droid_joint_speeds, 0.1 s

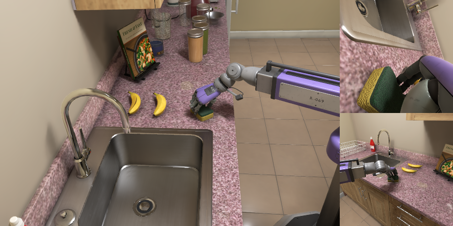R joints 77 87 45 34 -53 -84, 276 -604 934, -2 -41 -91, 97 -21 7, 46, tips 13 14 123, 21 75 123, 4 75 123, -12 68 119, -28 69 108. Torso joints 639. Camera 1034 214 1740, -47 -65 -59, -78 62 -6

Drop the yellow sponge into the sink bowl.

[0.25, 0.00, 0.019, 0.13, -0.15, -0.24, 0.67, 0.000, 0.000, 0.000, 0.000, 0.000, 0.000, 0.000, 0.000, 0.000, 0.000, 0.000, 0.000, 0.000, 0.000, 0.000, 0.000]
